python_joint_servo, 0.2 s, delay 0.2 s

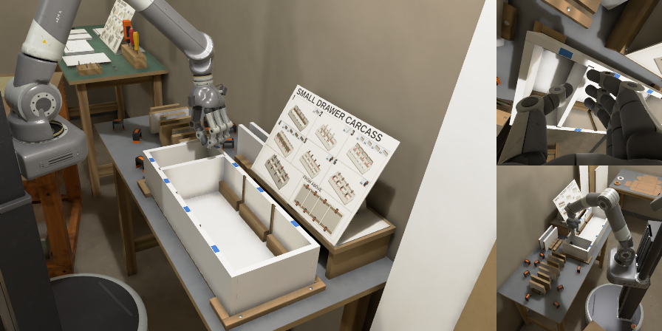R joints 0 21 -32 115 -13 50 41, 469 -274 193, -3 -20 -98, 10 -98 20, 22, tips 0 -24 176, 30 21 178, 0 21 178, -30 21 178. Torso joints 763. Base. Camera -378 -1221 835, 64 58 -50, 69 -72 5
arm.servo_j([0.008, 0.360, -0.551, 2.011, -0.231, 0.867, 0.724])
arm.gripper.move(0.022)
arm.move_thumb(0.000, -0.024, 0.176)
arm.move_index(0.030, 0.021, 0.178)
arm.move_middle(0.000, 0.021, 0.178)
arm.move_ring(-0.030, 0.021, 0.178)
torso.move(0.763)
base.move(0.000, 0.000, 0.000)

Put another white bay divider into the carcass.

arm.servo_j([0.085, 0.407, -0.439, 1.924, -0.190, 0.817, 0.458])
arm.move_index(0.030, 0.022, 0.179)
arm.move_middle(0.000, 0.022, 0.178)
arm.move_ring(-0.030, 0.022, 0.178)
